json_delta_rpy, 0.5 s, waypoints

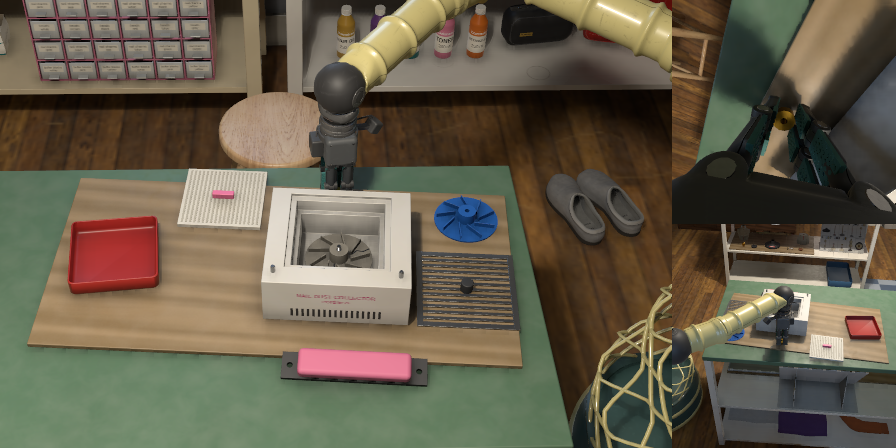R 812 -85 41, 1 -1 -100, -27 96 -1, 23. Base. Camera 717 1304 1332, 5 -71 -70, -100 -8 2

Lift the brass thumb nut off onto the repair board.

{"arm": {"position": {"x": 0.0, "y": 0.0, "z": -10.0}, "rotation": {"roll": 0.1, "pitch": 0.0, "yaw": 0.1}, "grip": 0.14}}
